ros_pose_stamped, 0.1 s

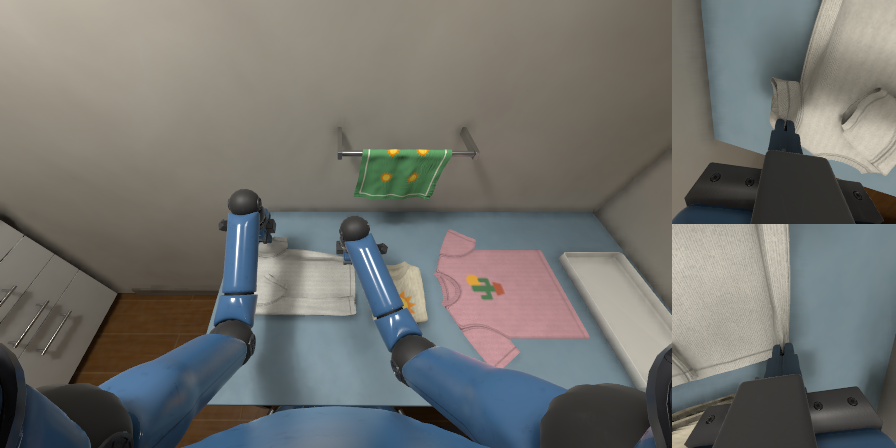R 560 -46 35, 22 0 -98, 98 -1 22, 4. L 596 225 94, 21 -1 -98, -98 1 -21, 2. Base. Head 0 52. Camera 106 0 791, 62 0 -78, 0 -100 0
right_pose: {position: {x: 0.5602, y: -0.0462, z: 0.0346}, orientation: {x: 0.706, y: 0.700, z: 0.079, w: 0.076}}
right_gripper: {position: 0.0040}
left_pose: {position: {x: 0.5963, y: 0.2247, z: 0.0935}, orientation: {x: -0.699, y: 0.707, z: -0.078, w: 0.074}}
left_gripper: {position: 0.0016}
base: {forward: 0.0000, left: 0.0000, turn_left: 0.000}
head: {pan: 0.001, tilt: 0.901}

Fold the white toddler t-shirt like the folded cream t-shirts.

right_pose: {position: {x: 0.5547, y: -0.0462, z: 0.0360}, orientation: {x: 0.703, y: 0.697, z: 0.104, w: 0.100}}
right_gripper: {position: 0.0012}
left_pose: {position: {x: 0.5771, y: 0.2252, z: 0.0981}, orientation: {x: -0.695, y: 0.704, z: -0.103, w: 0.099}}
left_gripper: {position: 0.0000}
head: {pan: 0.001, tilt: 0.904}
